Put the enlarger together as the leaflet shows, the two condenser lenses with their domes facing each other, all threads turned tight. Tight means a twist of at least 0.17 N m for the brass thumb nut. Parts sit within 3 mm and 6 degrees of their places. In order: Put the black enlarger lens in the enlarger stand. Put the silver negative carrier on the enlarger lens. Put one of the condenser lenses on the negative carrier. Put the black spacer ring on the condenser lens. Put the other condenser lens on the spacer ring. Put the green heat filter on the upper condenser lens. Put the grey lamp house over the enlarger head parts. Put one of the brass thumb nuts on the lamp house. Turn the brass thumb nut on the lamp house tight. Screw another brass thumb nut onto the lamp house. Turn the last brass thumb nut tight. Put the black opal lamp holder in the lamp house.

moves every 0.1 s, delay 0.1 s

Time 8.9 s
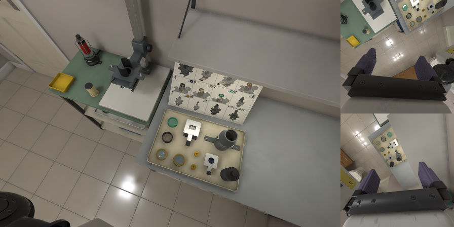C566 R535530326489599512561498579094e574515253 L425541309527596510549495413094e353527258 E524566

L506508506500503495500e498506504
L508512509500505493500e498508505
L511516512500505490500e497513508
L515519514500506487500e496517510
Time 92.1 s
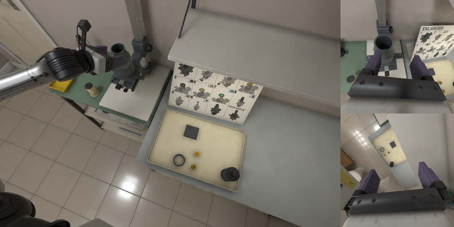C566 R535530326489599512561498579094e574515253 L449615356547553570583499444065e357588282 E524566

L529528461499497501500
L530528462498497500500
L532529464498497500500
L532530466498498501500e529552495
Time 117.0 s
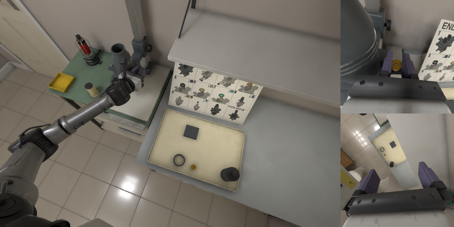C566 R535530327489599512561498579094e574515253 L466651372538531587591500460024e386634278 E524566

hold
L498498498
L496495493e494500494
L493492485e489498490
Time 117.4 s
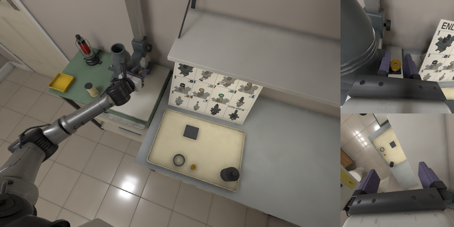C566 R535530327489599512561498579094e574515253 L466651371539531587591500460031e386634278 E524566

L490490477e482495486
L489489469e479494482
L492491460e479497478
L502499454499500501524e488504476
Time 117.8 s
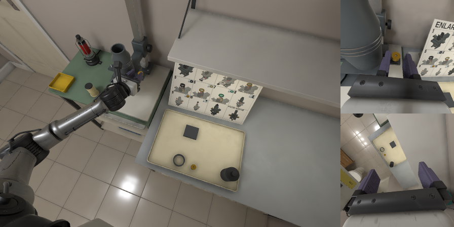C566 R535531327489599512561498579094e574515253 L462647362538531587591500460031e379632273 E524566

L515509455497500501500e503515478
L527515457496499501500
L531519459497499501500
L532520460497499502500
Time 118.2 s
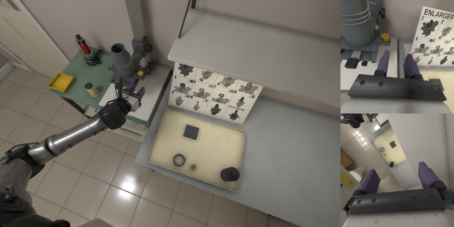C566 R535530327489599512561498579094e574515253 L467649343538535586592500460041e379637263 E524566

L531520460496499502500
L532520460496499501500
L532520459496499501500
L532520459496499501500e530521471
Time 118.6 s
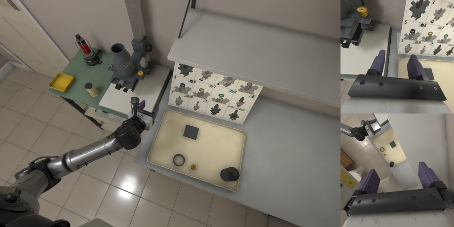C566 R535530327489599512561498579094e574515253 L481657326535540585592500461055e390648254 E524566

L531520460496499502500e530518469
L531520460497499502500e530516470
L531520460497500501500e529514471
L531520460496500501500
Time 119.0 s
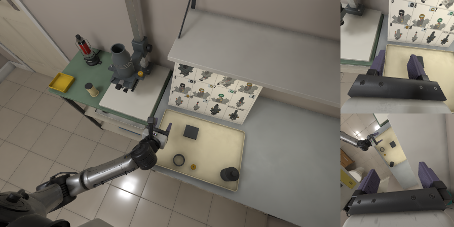C566 R535531327489599512561498579094e574515253 L494666309533545583593500463055e403656242 E524566

L531520460496499501500
L532520460496499502500
L531520460496499502500
L531520460496499501500
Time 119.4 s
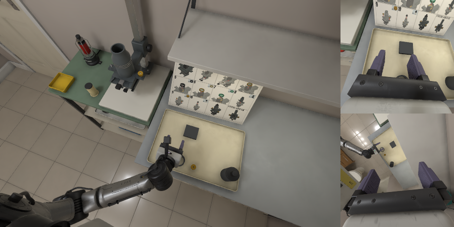C566 R535530326489599512561498579094e574515253 L507674291531550581593500464055e415660230 E524566

L531520460496499501500
L529519462497499501500
L526516466497500501500
L520513474497500501500
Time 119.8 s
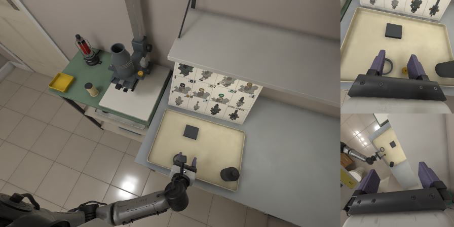C566 R535530326489599512561498579094e574515253 L520683275529555579594500466055e427661219 E524566

L514509483
L508505490
L503502495
hold
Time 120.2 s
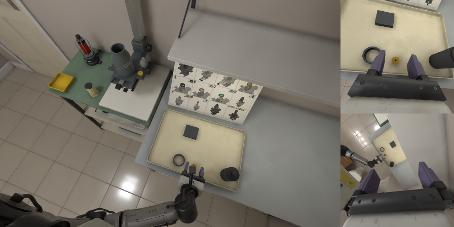C566 R535530327489599512561498579094e574515253 L526687266528557577594500466055e433660215 E524566

hold
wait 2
L501503504499500500488
L502507508
L504513512
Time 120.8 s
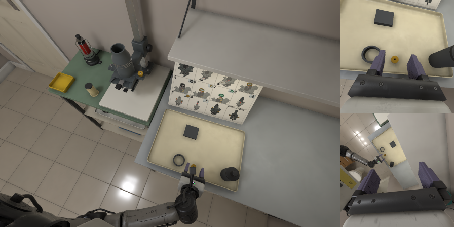C566 R535530326489599512561498579094e574515253 L527687266528557577594500466055e434660215 E524566

L504517512
L503519509
L501518504
L500516501
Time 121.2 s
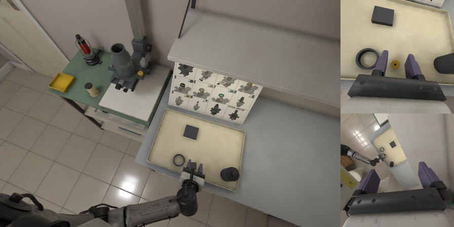C566 R535530327489599512561498579094e574515253 L528694271528557577594500466043e435661218 E524566

L500512500
L500507500
hold
hold
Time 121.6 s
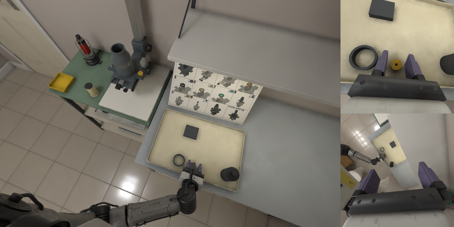C566 R535530327489599512561498579094e574515253 L528699271528557577594500466043e436661219 E524566

L500500500500500501460
L500500500500500501460
L500500500500500500460
hold
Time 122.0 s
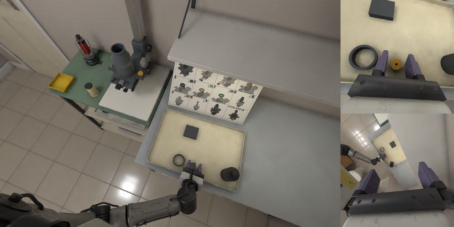C566 R535530327489599512561498579094e574515253 L528699271528558577594500466037e436661219 E524566

L500500500500500500467
hold
hold
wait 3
L500495500
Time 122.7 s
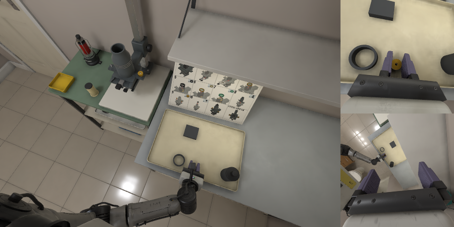C566 R535530327489599512561498579094e574515253 L528699271528558577594500466024e436661219 E524566

L500490500
L500482500
L500476500
L500473500
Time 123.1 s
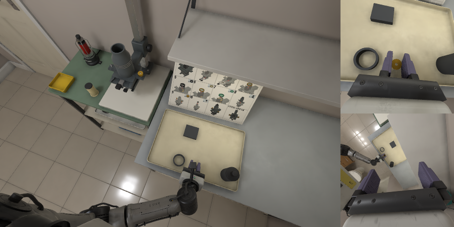C566 R535530327489599512561498579094e574515253 L528694271528558577594500466024e436661219 E524566

L500474500
L500479500
L500486500
L500494500
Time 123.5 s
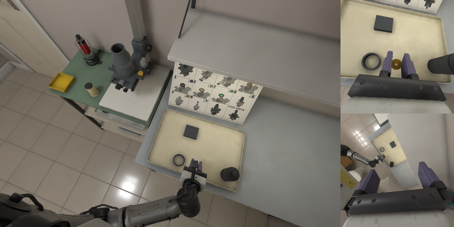C566 R535530327489599512561498579094e574515253 L528684271528558577594500466024e436661217 E524566

L500498500
hold
hold
R500500499 B499501499
B499508490
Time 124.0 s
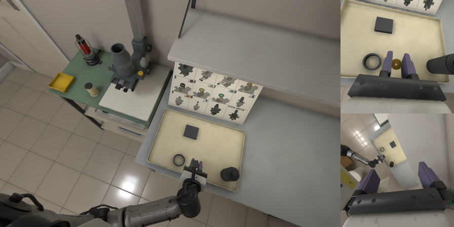C566 R535530326489599512561498579094e574515253 L528683271528558577594500466024e436661217 E524566

B499522474
B497537456
B494548443
B492551437
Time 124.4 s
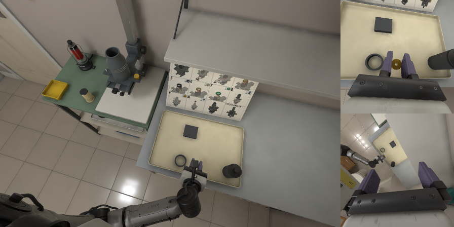C566 R536529327489599512563498578094e575513254 L528681272529558576593500464024e436659218 E524566

B491549439
B491541449
B492528465
B495512483
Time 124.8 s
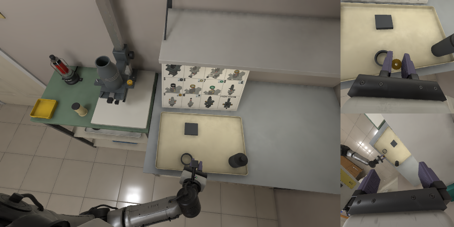C566 R535529326488599512561498579094e576513253 L528681271527558577594500466024e438659215 E524566

hold
hold
hold
hold
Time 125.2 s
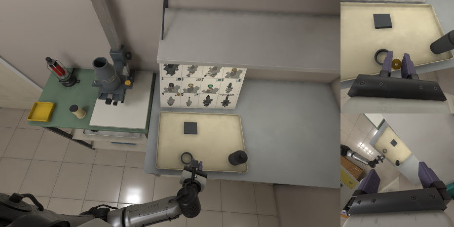C566 R536530327489599512561498579094e575514253 L529683271528558577594500466024e437660217 E524566

hold
hold
L495497503
L488494507
L477490513
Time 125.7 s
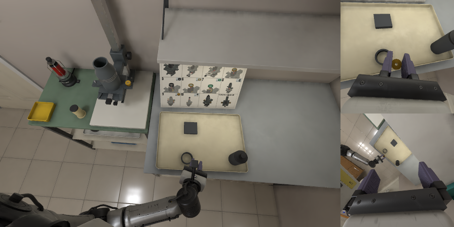C566 R536530326489599512561498579094e575514253 L529682272528558577594500466024e436660217 E524566

L468486518
L460483523
L456481526
L455479527
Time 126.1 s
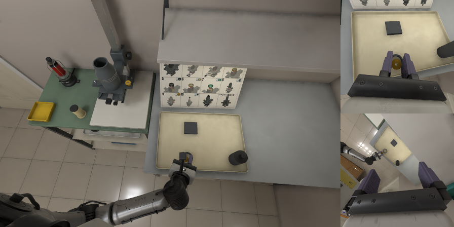C566 R536530326489599512561498579094e575514253 L516677279528558577594500466024e425660221 E524566

L455479527
L454479527
L454480527
L454480527
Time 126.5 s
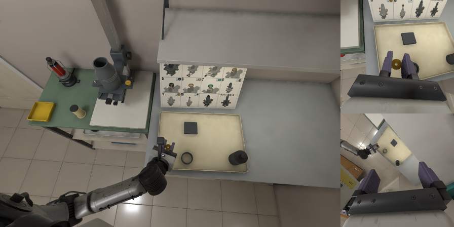C566 R536530326489599512561498579094e575514253 L497668290528558577594500466024e408658228 E524566

L454481527e457482519
L453482527e456477518
L453483526e454472519
L453483527e453467520
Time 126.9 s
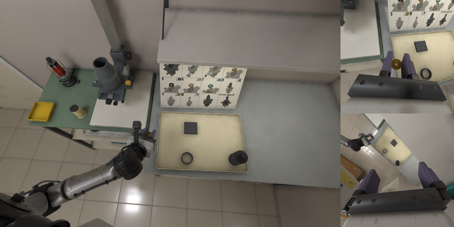C566 R536530326489599512561498579094e575514253 L477660301528558577594500466024e390650237 E524566

L453485528e453462519
L452486528e453457517
L452487528e455452514
L452488528e458448512
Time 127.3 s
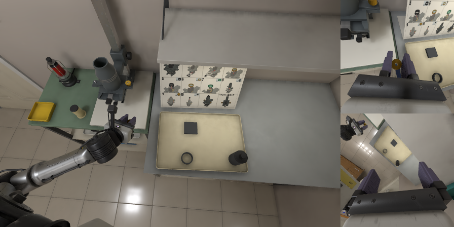C566 R536530326489599512561498579094e575515253 L457653313528558577594500466024e370634245 E524566

L452489528e463446509
L452490527e467445506
L451490527e473447503
L452490528e478452500
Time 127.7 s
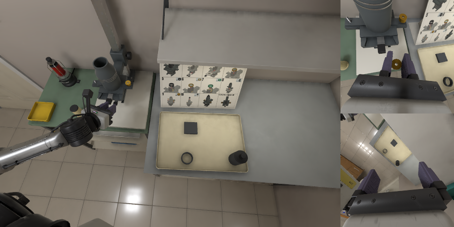C566 R536530326488599512561498579094e575514253 L437649325528558577594500466024e353611249 E524566

L453490529e484460498
L455491532e490468501
L461493536e495479506
L477498539e501491517
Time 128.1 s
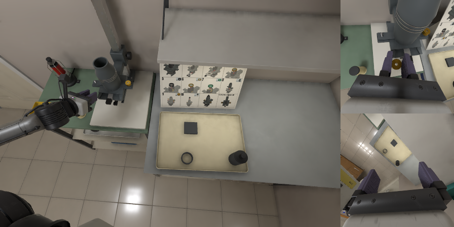C566 R536530326488599512561498579094e575514253 L417645337528558577594500466024e346593249 E524566

L493502539e506494530
L502503531e507495529
L504502519
L503502507
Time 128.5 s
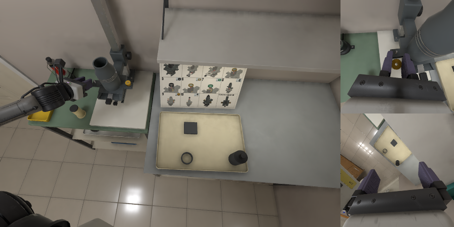C566 R536530327489599512561498579094e575514253 L411645353528558577594500466024e348589259 E524566

L502501502
hold
L500501500
L500501500500501500500
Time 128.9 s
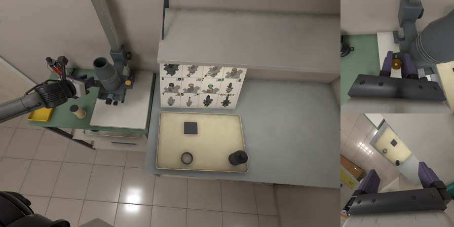C566 R536530326489599512561498579094e575514253 L412645355528558577594500466024e349589262 E524566

hold
hold
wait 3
L501500500
hold
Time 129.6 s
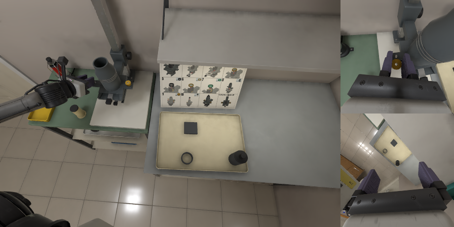C566 R536530326489599512561498579094e575514253 L412645355528558577594500465024e349589262 E524566

hold
hold
L502500505
L504501511
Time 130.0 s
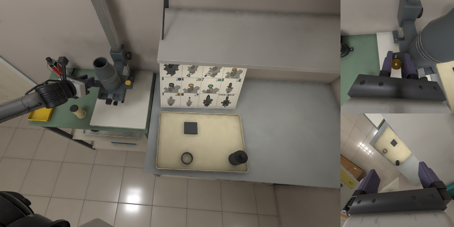C566 R536530326489599512561498579094e575514253 L412646355528558577594500465024e349589262 E524566

L506500515
L506501515
L504503510
L502504504
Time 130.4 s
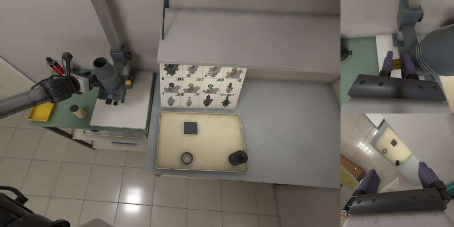C566 R536530326489599512561498579094e575514253 L415646361528558577594500465024e351589268 E524566

L500505500
L500505500
L500505500
L500507500
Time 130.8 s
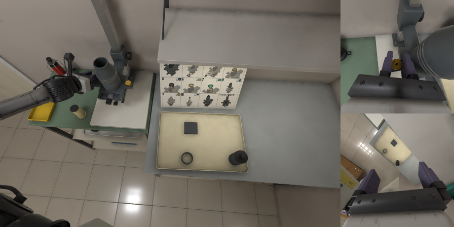C566 R536530326489599512561498579094e575514253 L415647361528558577594500465024e352591268 E524566

L501510500
L501507500
L501503500
hold
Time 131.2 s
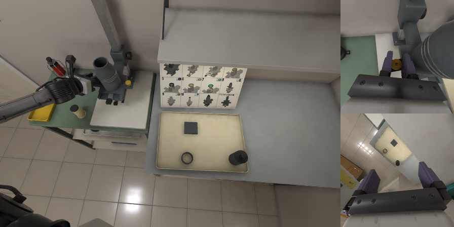C566 R536530326488599512561498579094e576514253 L415650361528558577594500465024e352594268 E524566

hold
L502501500500506500500
L503501500500513500500
L503501499500516500500
L503501499500515500500
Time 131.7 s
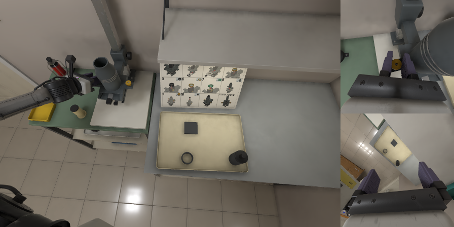C566 R536530326488599512561498579094e576514253 L415650361535558574590500457024e352590270 E524566

L503501499500512500500
L503501500500508500500
L503502500500507500500
L504502499500507500500
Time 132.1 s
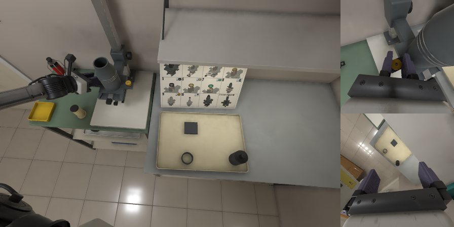C566 R536530326488599512561498579094e576514253 L415650361547558567582500442024e352581274 E524566

L503501500500506500510
L502501500500504500504
hold
L502501500500500500500
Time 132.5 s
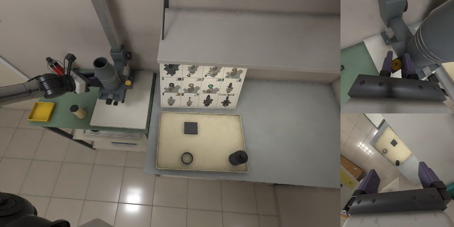C566 R536530326489599512561498579094e576514253 L416650360552558563577500436027e353578276 E524566

L501501500501499499500
L500501500502497499500
L500501498503496498500
L499500498505494497500e495523482
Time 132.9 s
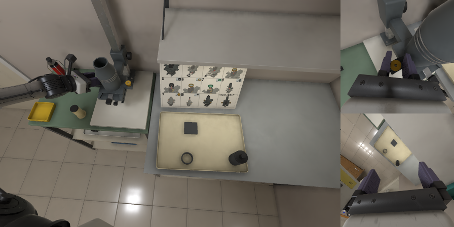C566 R536530326488599512561498579094e575514253 L416651361552557564577500437028e353580275 E524566

L498500497506492496500
L498500497507491495500
L498500497509489494500
L498500497510488494500
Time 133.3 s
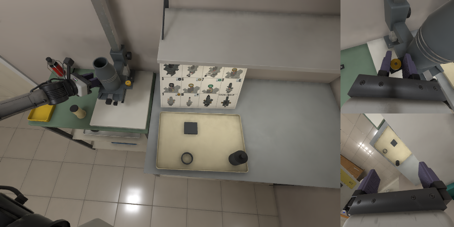C566 R536530326488599512561498579094e575514253 L415650360547548574584501445028e351592266 E524566

L498500497509488494500
L498500497508489495500
L498500498506492497500
L500500499503496498500
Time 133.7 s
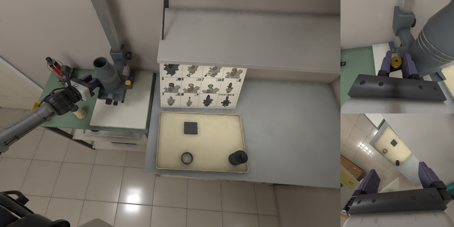C566 R536530326488599512561498579094e575514253 L414650359537534586592500460028e356614252 E524566

L502499499
L505500503
L507500510501500500500
L509500515
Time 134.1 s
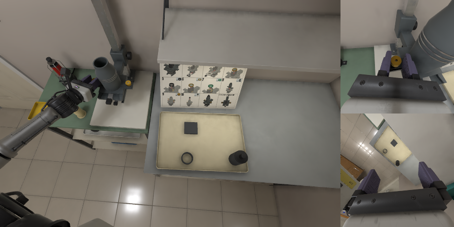C566 R536530326488599512561498579094e575514253 L414650359534531589593500464029e358619249 E524566

L509500517
L506500514
L500500509
L495500500
